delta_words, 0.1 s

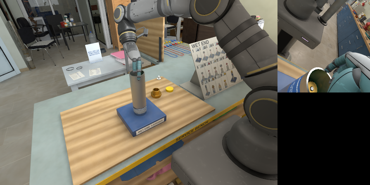R -25 252 507, 0 100 0, 19 0 -98, 38, tips 12 5 104, 13 74 105, 6 37 62. Base. Camera 1273, -4 56 83, 100 7 0

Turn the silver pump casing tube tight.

R right 0 cw 23 close 16t501507500i501492500m500500499
